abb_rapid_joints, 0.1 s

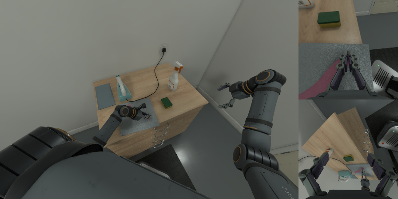R joints 43 14 75 34 -106 84, 634 -231 218, 20 36 -91, -95 -15 -27, 106. L joints -15 18 111 51 -62 129, 454 157 46, 46 -55 -70, -76 -64 0, 2. Torso joints 763. Camera 124 26 693, 58 22 -79, 36 -93 0
T_ROB_R: MoveAbsJ [43.3,13.5,75.1,34.1,-106.4,83.6], vmax, fine, tool0;
T_ROB_R: g_MoveTo 105.9;
T_ROB_L: MoveAbsJ [-15.4,18.3,111.1,51.4,-62.3,129.3], vmax, fine, tool0;
T_ROB_L: g_MoveTo 2.1;
Set_torso [762.7];

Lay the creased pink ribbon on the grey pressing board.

T_ROB_R: MoveAbsJ [43.3,13.5,75.1,34.2,-106.4,83.6], vmax, fine, tool0;
T_ROB_L: MoveAbsJ [-15.2,15.7,110.4,49.6,-62.9,128.2], vmax, fine, tool0;
T_ROB_L: g_MoveTo 5.4;
